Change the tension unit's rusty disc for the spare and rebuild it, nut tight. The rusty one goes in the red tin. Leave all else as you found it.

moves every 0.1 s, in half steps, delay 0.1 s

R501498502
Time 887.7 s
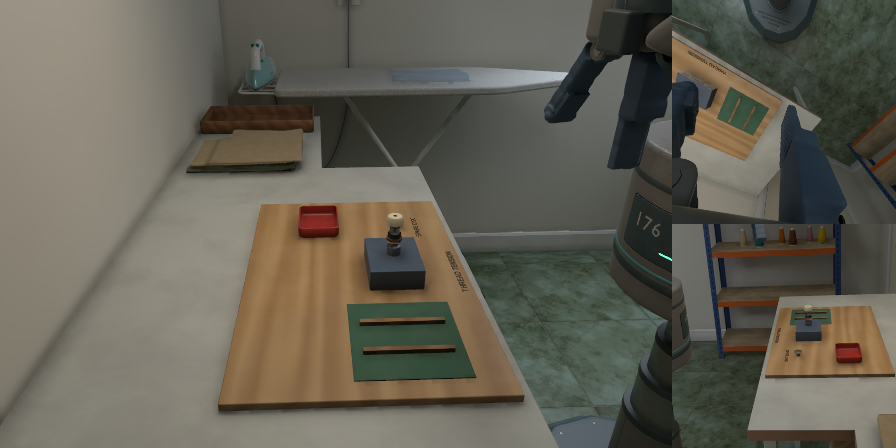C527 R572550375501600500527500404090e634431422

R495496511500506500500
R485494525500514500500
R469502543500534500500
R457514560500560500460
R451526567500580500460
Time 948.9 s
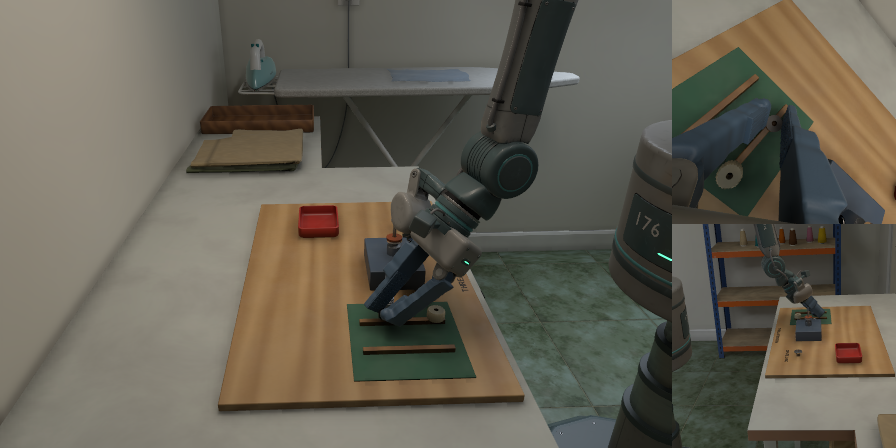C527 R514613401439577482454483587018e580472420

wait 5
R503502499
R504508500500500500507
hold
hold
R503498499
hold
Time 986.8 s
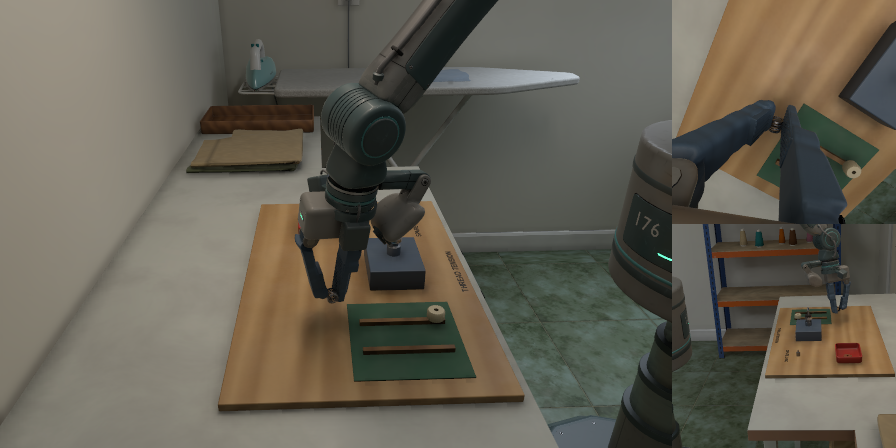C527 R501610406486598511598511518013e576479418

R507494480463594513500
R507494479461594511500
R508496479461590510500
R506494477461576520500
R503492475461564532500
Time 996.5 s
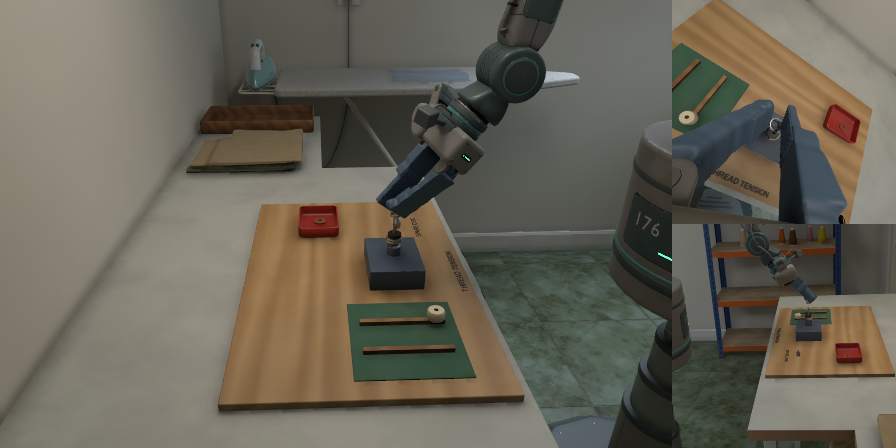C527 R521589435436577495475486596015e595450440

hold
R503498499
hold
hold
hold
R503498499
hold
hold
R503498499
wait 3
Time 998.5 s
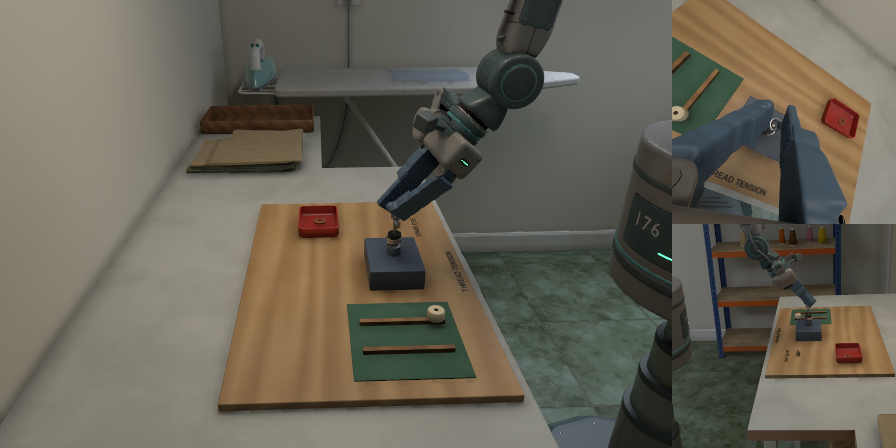C527 R521591437436577496477486596015e593452440

R503520499
R503522499
R502522501500500500510
R502512501499500502507
hold
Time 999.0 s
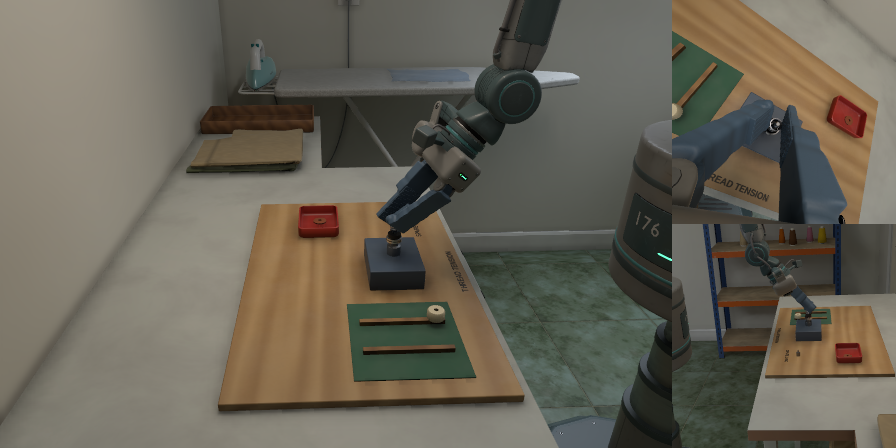C527 R521597437436577496477486596015e588456440

R503498499500500500500
hold
hold
hold
R501482503
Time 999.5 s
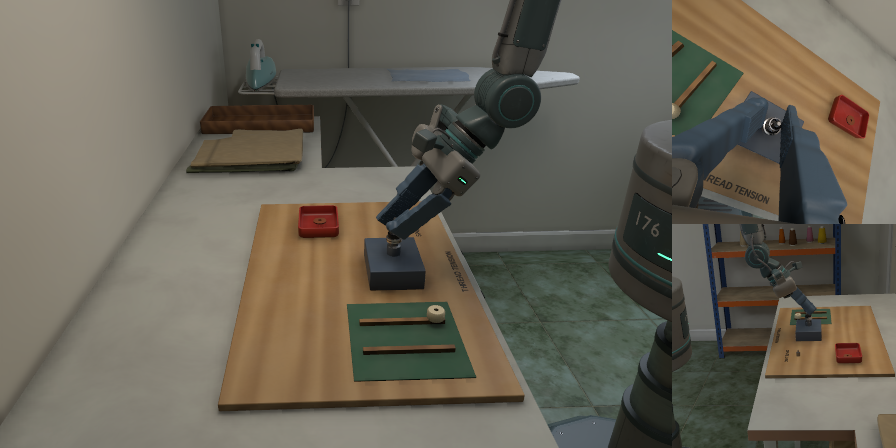C527 R521597437436577496477486596022e588456440

R502468501503498499500
R506456494516480497500
R511454480531458495500
R514464465545438494500
R517482455552426492513
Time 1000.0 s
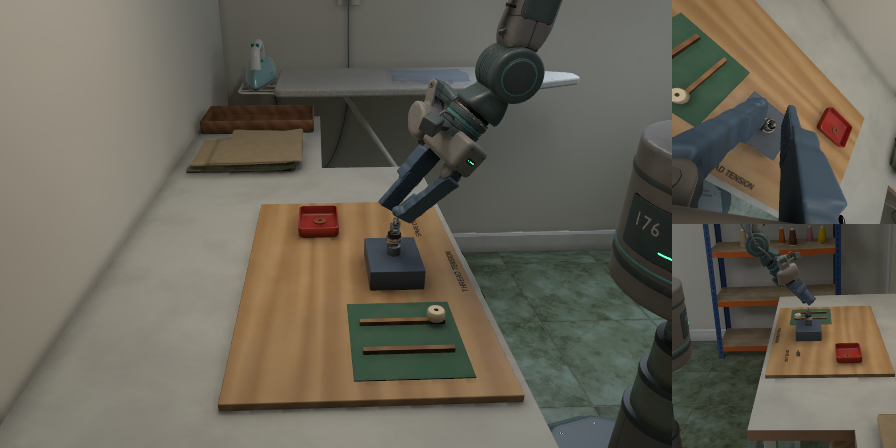C527 R522588433439579495452469582022e597448439

R519498452552420487500
R519506451548420481500
R523514452536434467500
R524520454525450456500
R524520455523448459500
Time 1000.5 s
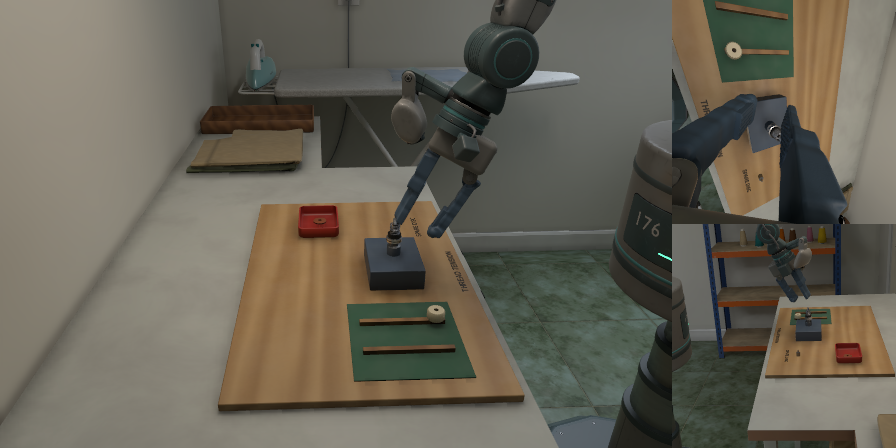C527 R527590422460592493411463527035e598447434

R521518457525428472500
R520518462525412482500
R518518466522406488500
R516520468518404489500
R514522467515404488500
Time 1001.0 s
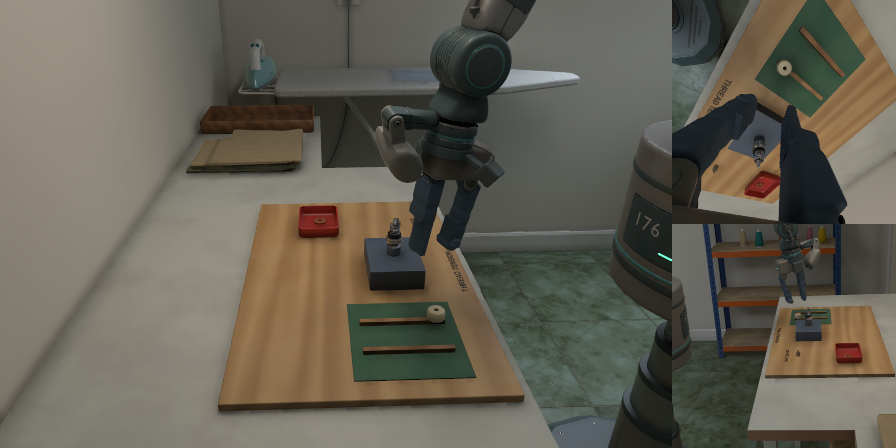C527 R531596412485599497413485454035e594453427

R515524467513402489500
R515526465511402491500
R516530462508406491500
R516534461506412490500
R515536466504432493500
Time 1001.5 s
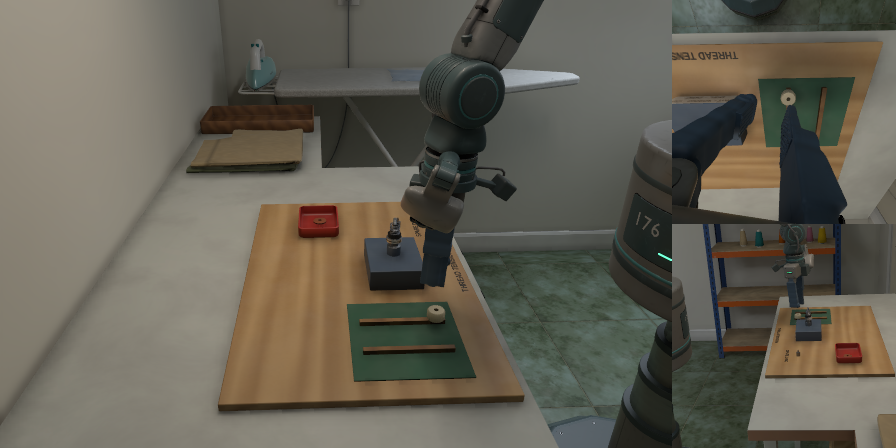C527 R535604402497600499479498402035e589459420

R511536476501462496500
R506526486500486498500
hold
hold
hold
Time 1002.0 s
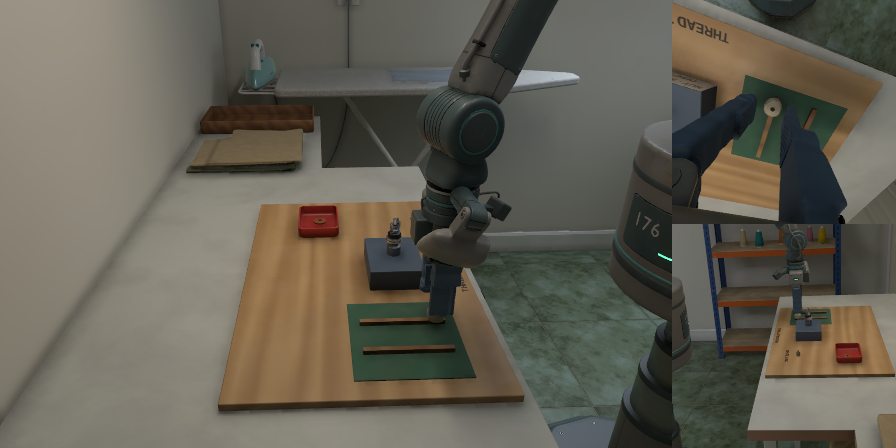C527 R536610397500600500505500400035e586466415

hold
hold
R502498502
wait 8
R500506502
R500516502
R502520502
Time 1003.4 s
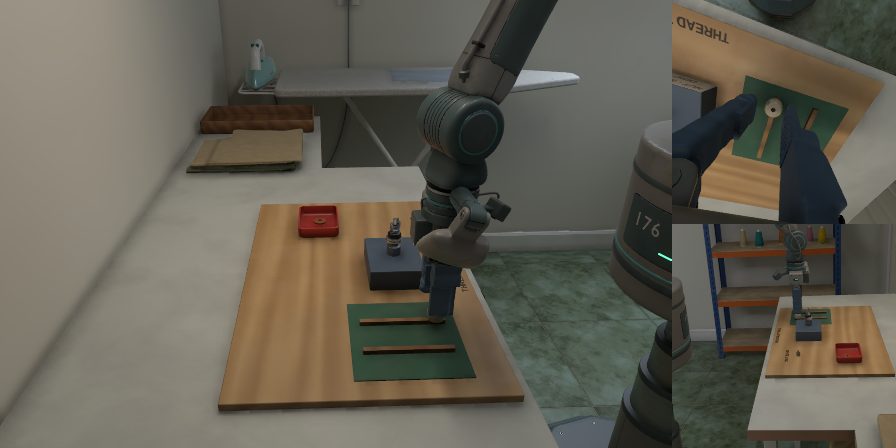C527 R536611398500600500504500400035e585466415

R502518502
R502518504
R500516506
hold
hold
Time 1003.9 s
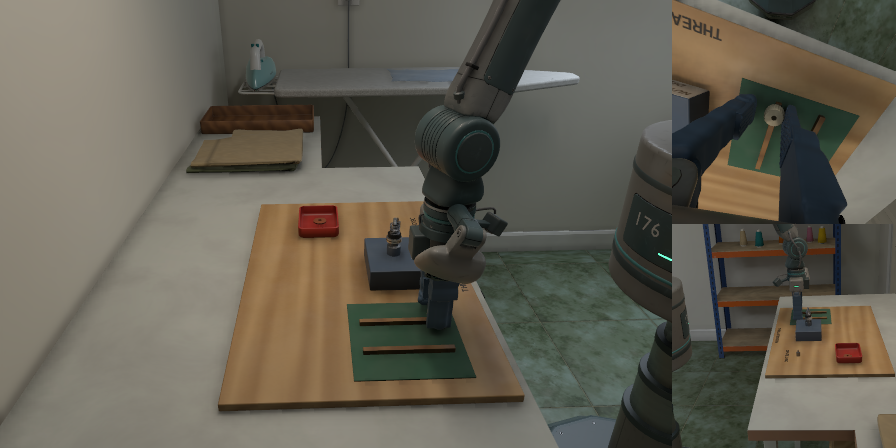C527 R536617398500600500504500400035e582470415

R502498502
R502498502500500500465
hold
hold
hold
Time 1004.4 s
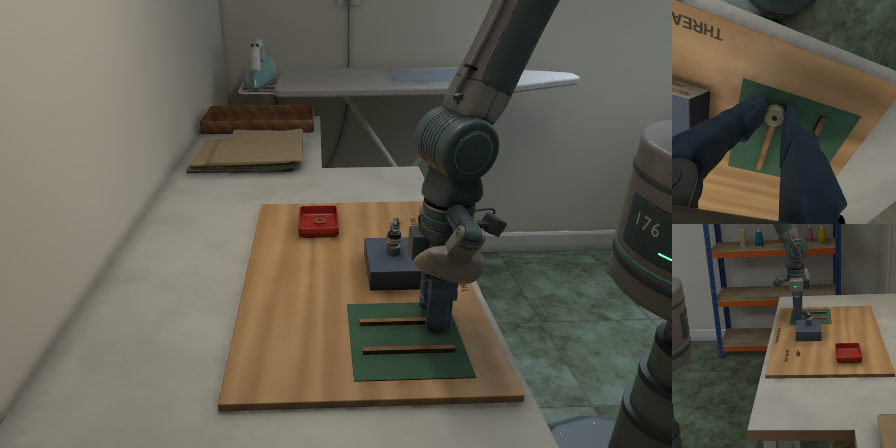C527 R536617399500600500504500400022e582470415

hold
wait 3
R502486500
R502474502500498502500
R500460508500484502500
R497454518500464500500
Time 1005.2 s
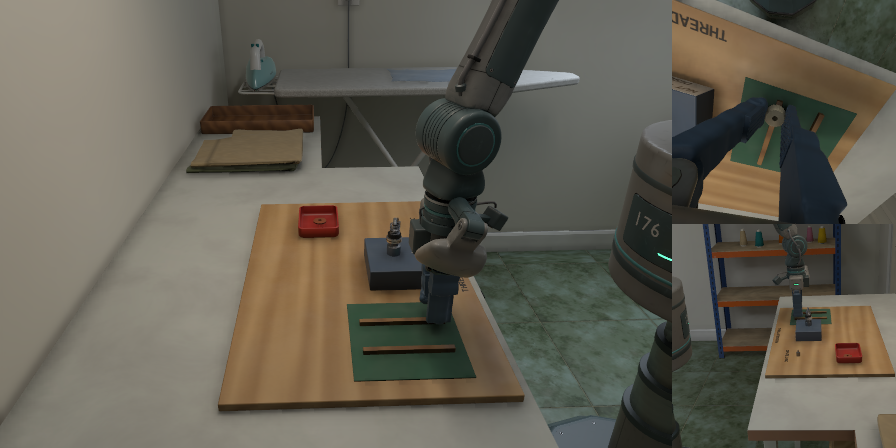C527 R536614399499600500506500400022e584468415

R495452530500438498500
R491456537502418498500
R490460539502408501500
R492466538502404501500
R493470537502402501500
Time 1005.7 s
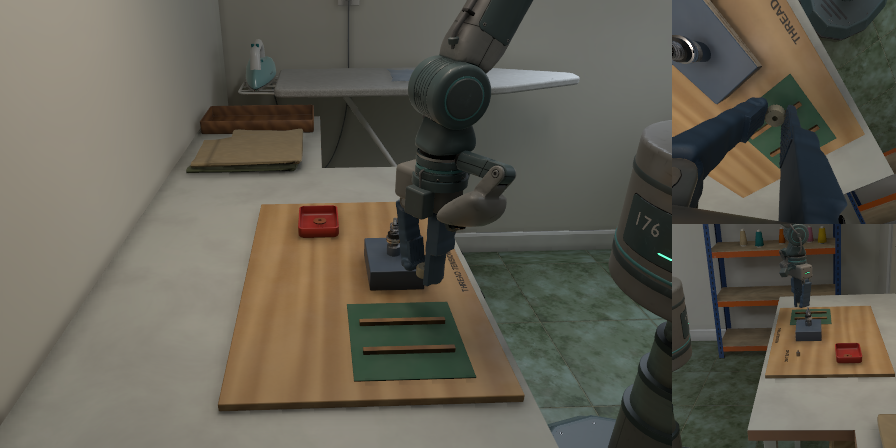C527 R534603407500600500566500425022e587461422

R493474537501402499500
R492474536502402499500
R491476536502402499500
R492478537500402502500
R491478538500404502500
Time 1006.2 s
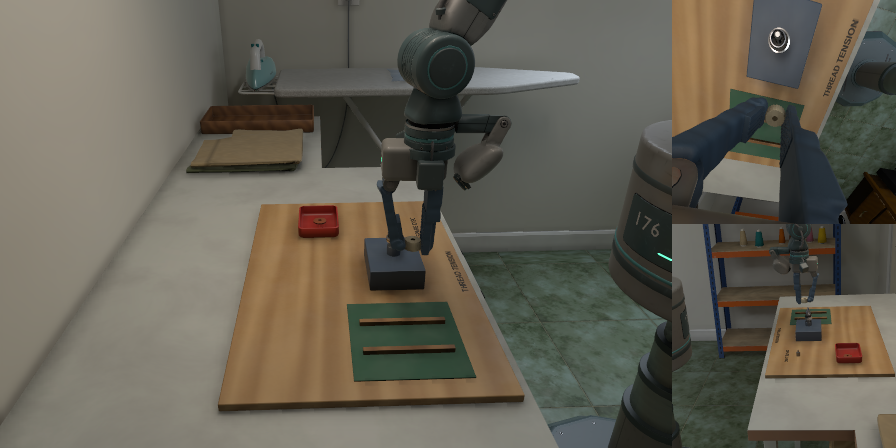C527 R531596417500600500599500513022e590456429

R492478539502404500500
R491480541502402501500
R490482544502402501500
R488482550503404500500
R488486556503412500500
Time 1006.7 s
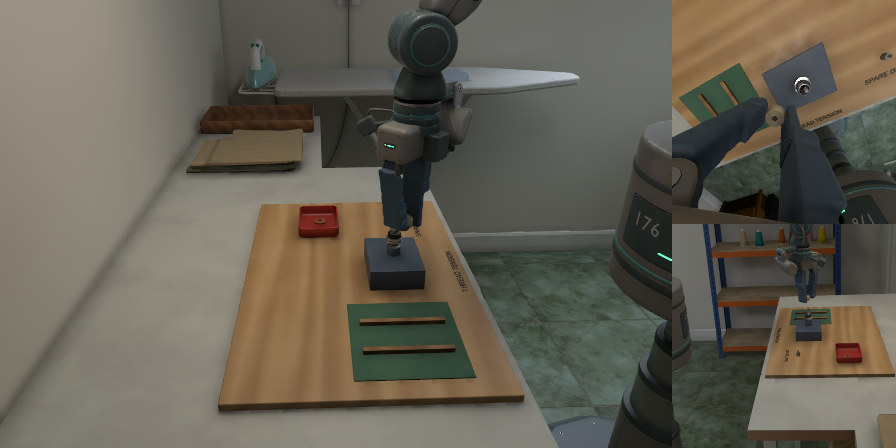C527 R528591429500600500553500585022e590454436

R487492555501422502500
R490506545501452502500
R495518528
R498516513502498500500
hold
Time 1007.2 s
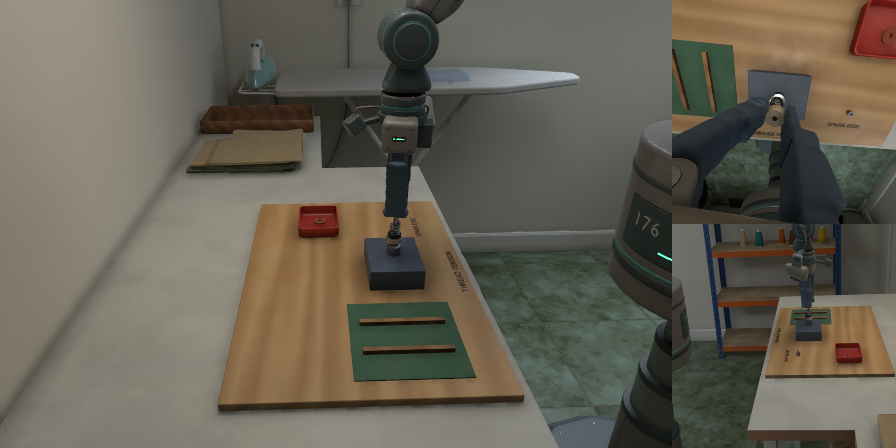C527 R525594439500600500518500598022e588456441

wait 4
R502496498
hold
hold
R504498497500498500500
hold
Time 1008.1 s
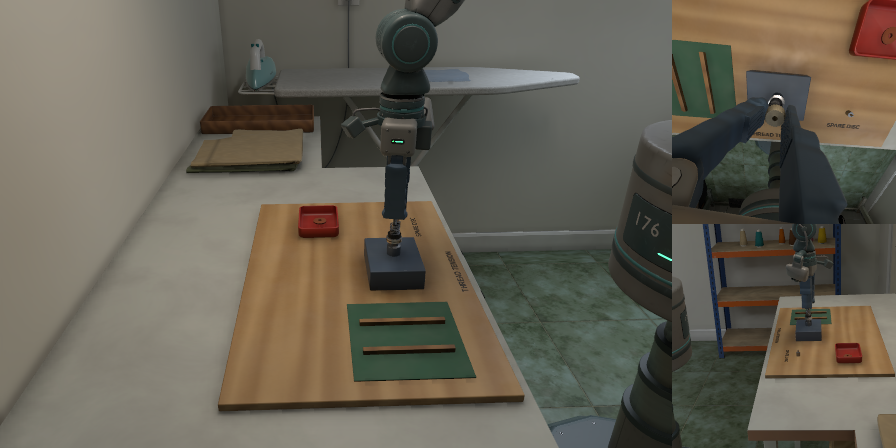C527 R525593438500600500518500598022e588456441

R502498500
hold
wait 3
R504498497
R504500497
R504502497
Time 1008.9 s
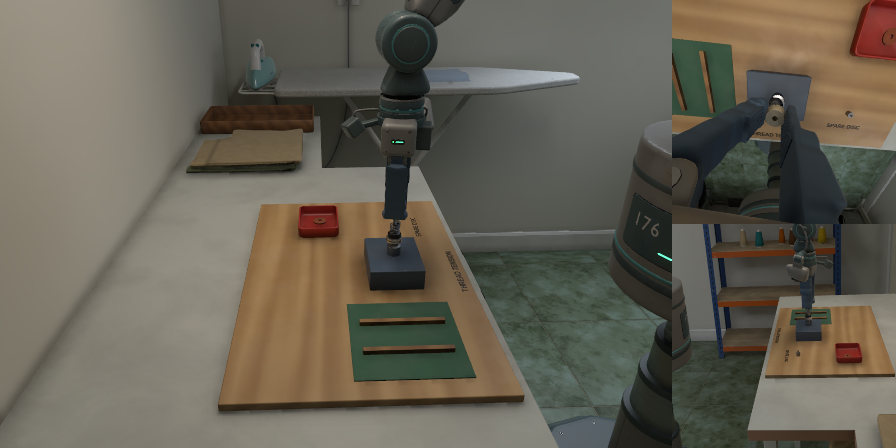C527 R525594438500600500518500598022e588457441

R502502500
R502504500
R502508500
R502510500
R502508500
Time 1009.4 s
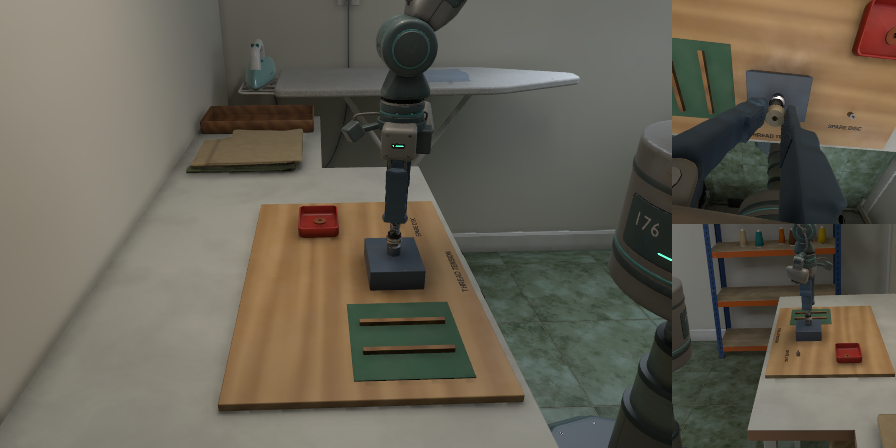C527 R525596438500600500518500598022e587458441

hold
hold
R506500497498528502500
R508500497498558502500
R509498496498586500500
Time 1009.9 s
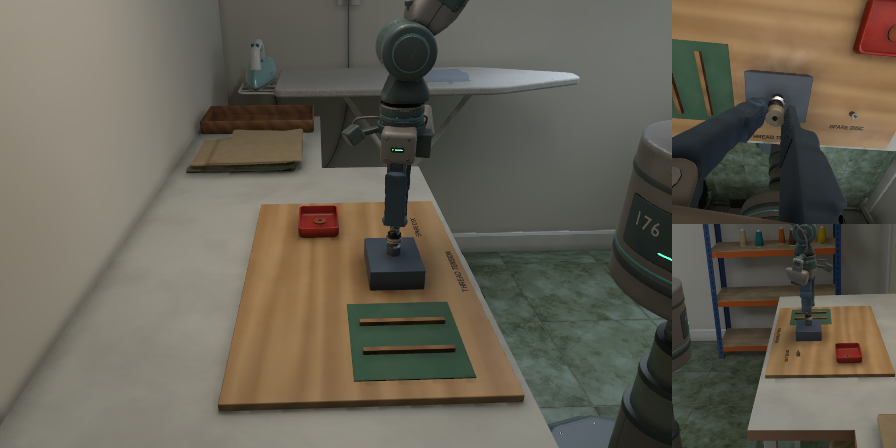C527 R526596438500600500525499597022e587458440

R510500494498602501500
R509498492498610501500
R508498490497610503500
R505498489498610503500
R505498489497612501500
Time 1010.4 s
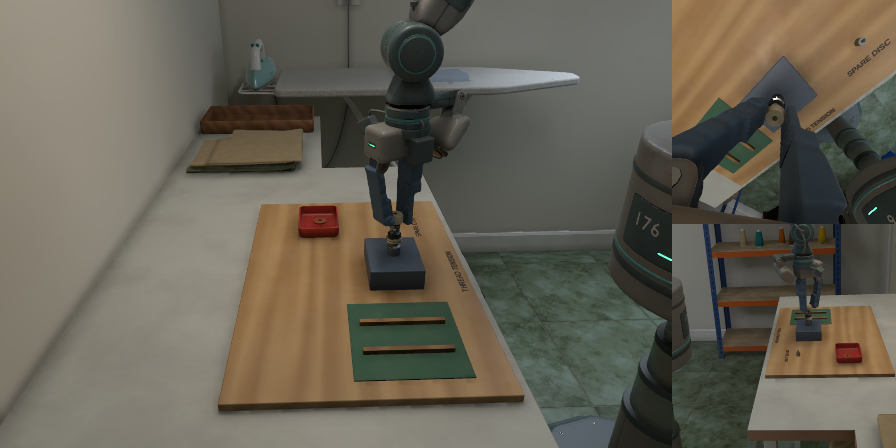C527 R528596436500600501595500532022e587457439

R503500488498612501500
R500500490498612502500
R498498490498610502500
R497498493499610503500
R496498493497612502500
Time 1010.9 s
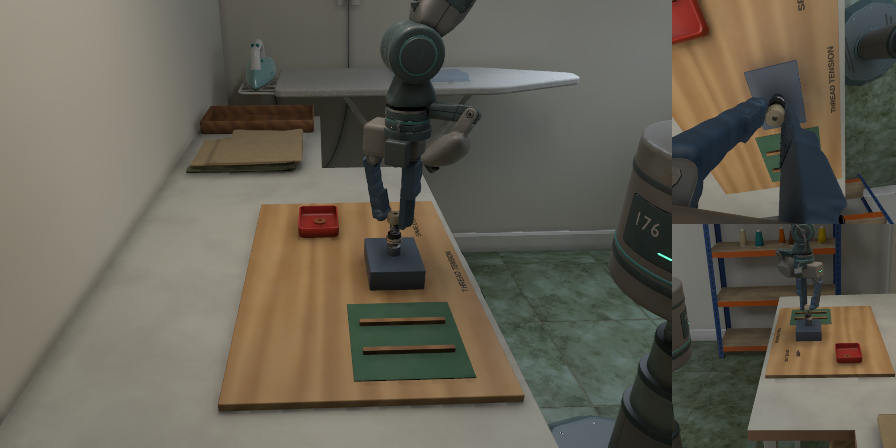C527 R527596434501600500577500436022e587458438

R494498494497614503500
R495498497499614502500
R494498498499614502500
R494498501500614502500
R494498502498614502500
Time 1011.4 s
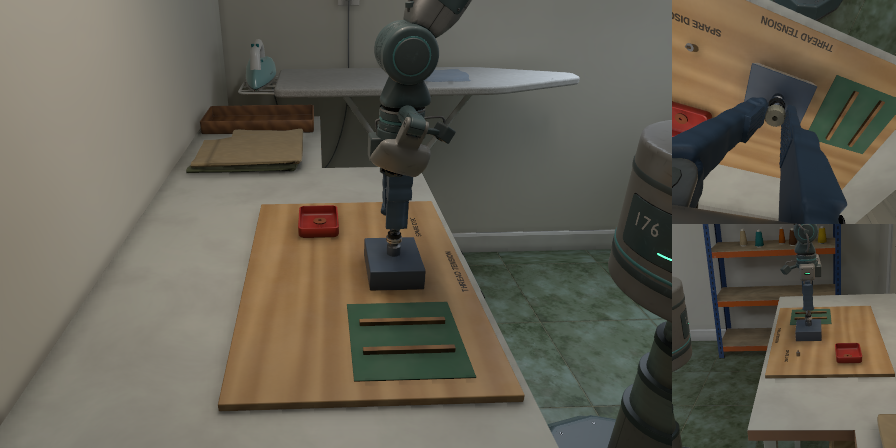C527 R524596433500600500485500401022e586459438

R495498503498614500500
R496498506498614501500
R498498507498616501500
R501498508499616502500
R503498508499616502500
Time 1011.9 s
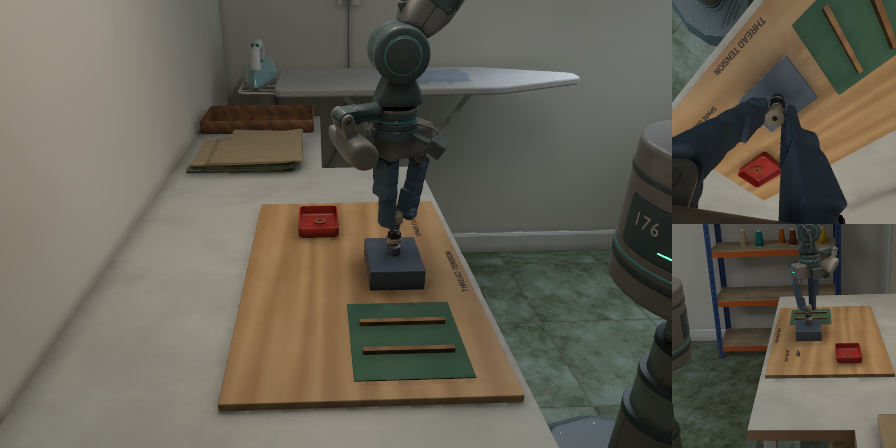C527 R522596434500600500411500454022e585460439

R504498509499616502500
R505498508498616502500
R507498507498616500500
R511498507498616501500
R510498505500610500500
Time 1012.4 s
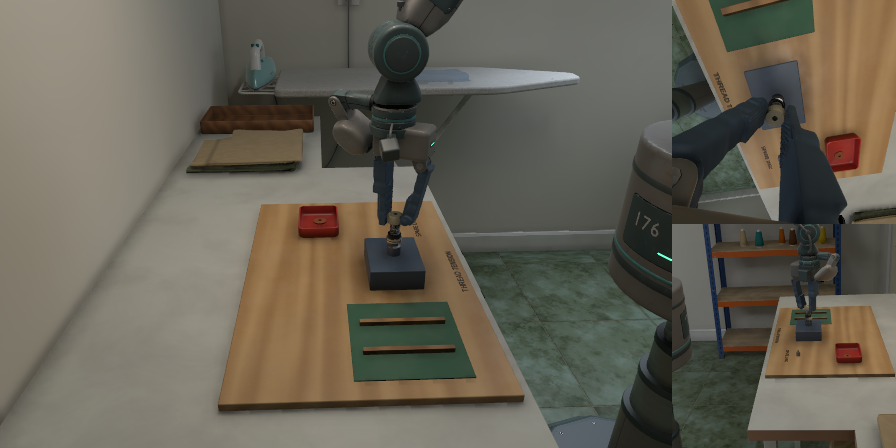C527 R523596437500600500416500554022e585459440

R511498503500590500500
R509498501500566500500
R507498499498536499500
hold
R502498499500502500500
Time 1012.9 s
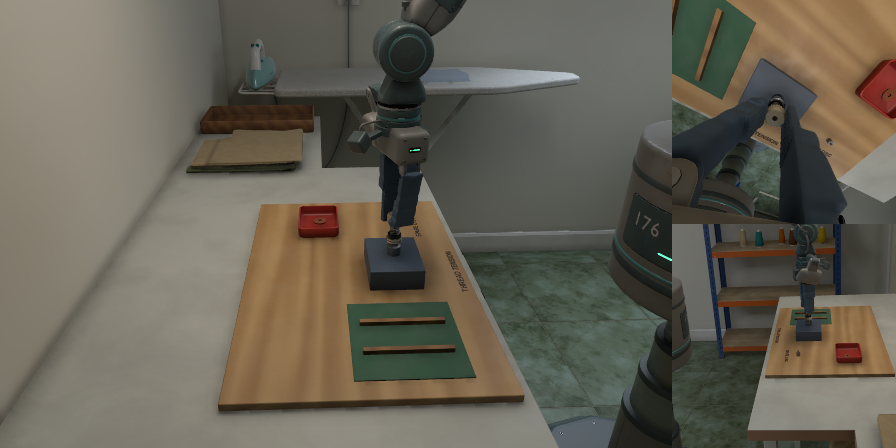C527 R524596438500600500473500596022e586459441

hold
hold
R502498499500500500510
hold
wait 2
R502498499500498500500
